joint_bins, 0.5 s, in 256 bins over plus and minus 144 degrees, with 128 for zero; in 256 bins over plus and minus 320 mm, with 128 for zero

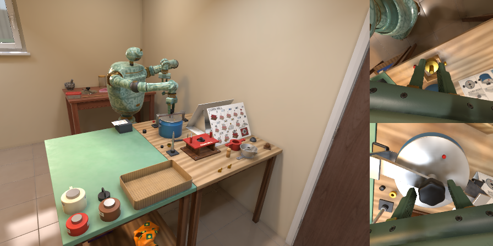R joints 98 19 -76 44 -142 121 159, 658 -219 203, 0 0 -100, -7 100 0, 62. L joints 122 33 -88 116 152 -116 54, 392 107 312, 0 0 -100, 93 36 0, 24. Torso joints 282. Base. Camera 1428 -1620 782, -38 84 -39, 90 44 6

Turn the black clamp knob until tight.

129 128 124 127 133 126 102 144 128 128 128 128 128 128 128 1 128 128 128 128
